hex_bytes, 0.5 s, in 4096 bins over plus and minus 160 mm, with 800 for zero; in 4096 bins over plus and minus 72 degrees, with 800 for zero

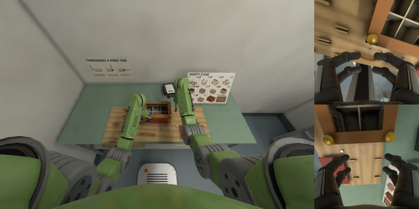R 165 720 471, 5 100 1, 2 -1 100, 83, tips 19 -49 146, 18 51 146, -18 50 146, -18 -50 146. L -106 732 338, 1 100 -5, 96 0 26, 26, tips 18 22 129, 18 -20 129, -18 -20 129, -18 21 129. Base. Head 0 56. Camera 877, 0 83 56, 100 0 0

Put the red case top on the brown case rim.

5604899B27F78267E800F8017308138008BD8038008B68038007458036848189827E1825419C8280380680F8007E381E8007DA81280081E81C800800800800800
